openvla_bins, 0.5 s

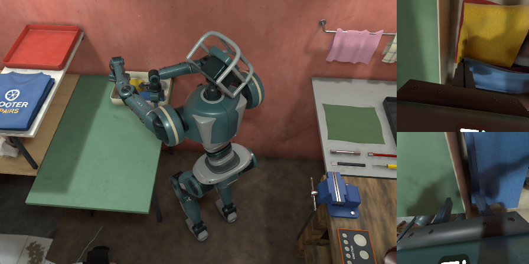R -236 -148 1953, 1 72 70, 7 -70 71, 52. L -457 -253 2008, -7 61 79, 98 18 -5, 2. Base. Camera 2274, -1 -61 -79

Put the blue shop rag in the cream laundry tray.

128 128 128 128 128 128 120 128 130 131 128 125 130 0 128 128 128
